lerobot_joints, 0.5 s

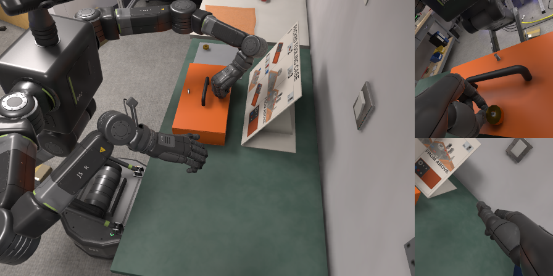R joints 86 68 -60 127 67 -74 43, 478 -236 192, 16 5 -99, 95 26 17, 0, tips 64 96 79, 23 77 104, 5 80 110, -13 75 105, -31 66 89. L joints 97 25 -91 55 125 -106 -114, 525 161 87, 0 -1 -100, 86 51 -1, 0, tips 9 -48 118, 17 -52 122, 7 -45 64, -10 -42 57, -22 -41 51. Torso joints 212. Base. Camera 620 -692 862, -11 63 -77, 99 17 0
{"right_j1.pos": 86.1, "right_j2.pos": 67.7, "right_j3.pos": -60.0, "right_j4.pos": 126.7, "right_j5.pos": 66.8, "right_j6.pos": -73.5, "right_j7.pos": 43.3, "right_grip.pos": 0, "right_thumb_x.pos": 64.1, "right_thumb_y.pos": 96.0, "right_thumb_z.pos": 79.3, "right_index_x.pos": 22.8, "right_index_y.pos": 76.7, "right_index_z.pos": 103.6, "right_middle_x.pos": 5.1, "right_middle_y.pos": 80.4, "right_middle_z.pos": 109.9, "right_ring_x.pos": -12.9, "right_ring_y.pos": 75.1, "right_ring_z.pos": 104.5, "right_little_x.pos": -30.9, "right_little_y.pos": 65.8, "right_little_z.pos": 89.4, "left_j1.pos": 97.2, "left_j2.pos": 24.7, "left_j3.pos": -91.3, "left_j4.pos": 55.3, "left_j5.pos": 124.5, "left_j6.pos": -106.1, "left_j7.pos": -114.5, "left_grip.pos": 0, "left_thumb_x.pos": 9.0, "left_thumb_y.pos": -48.3, "left_thumb_z.pos": 118.0, "left_index_x.pos": 16.9, "left_index_y.pos": -52.0, "left_index_z.pos": 122.5, "left_middle_x.pos": 6.7, "left_middle_y.pos": -44.7, "left_middle_z.pos": 64.0, "left_ring_x.pos": -10.1, "left_ring_y.pos": -42.2, "left_ring_z.pos": 56.9, "left_little_x.pos": -22.0, "left_little_y.pos": -41.2, "left_little_z.pos": 51.4, "t1.pos": 212.1, "forward.pos": 0.0, "left.pos": 0.0, "turn_left.pos": 0.0}

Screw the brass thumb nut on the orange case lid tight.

{"right_j1.pos": 86.0, "right_j2.pos": 67.9, "right_j3.pos": -60.0, "right_j4.pos": 126.6, "right_j5.pos": 66.9, "right_j6.pos": -73.3, "right_j7.pos": 43.2, "right_grip.pos": 0, "right_thumb_x.pos": 63.5, "right_thumb_y.pos": 96.1, "right_thumb_z.pos": 79.6, "right_index_x.pos": 22.8, "right_index_y.pos": 76.8, "right_index_z.pos": 103.6, "right_middle_x.pos": 4.7, "right_middle_y.pos": 80.3, "right_middle_z.pos": 109.5, "right_ring_x.pos": -12.9, "right_ring_y.pos": 74.9, "right_ring_z.pos": 104.2, "right_little_x.pos": -30.9, "right_little_y.pos": 65.9, "right_little_z.pos": 89.5, "left_j1.pos": 97.5, "left_j2.pos": 24.7, "left_j3.pos": -91.3, "left_j4.pos": 55.0, "left_j5.pos": 124.4, "left_j6.pos": -106.6, "left_j7.pos": -114.1, "left_grip.pos": 33, "left_thumb_x.pos": 16.2, "left_thumb_y.pos": -13.9, "left_thumb_z.pos": 124.0, "left_index_x.pos": 14.9, "left_index_y.pos": -74.8, "left_index_z.pos": 125.4, "left_middle_x.pos": 5.7, "left_middle_y.pos": -43.1, "left_middle_z.pos": 74.7, "left_ring_x.pos": -10.1, "left_ring_y.pos": -40.9, "left_ring_z.pos": 65.2, "left_little_x.pos": -21.7, "left_little_y.pos": -39.7, "left_little_z.pos": 57.1, "t1.pos": 212.1, "forward.pos": 0.1, "left.pos": 0.2, "turn_left.pos": 0.0}
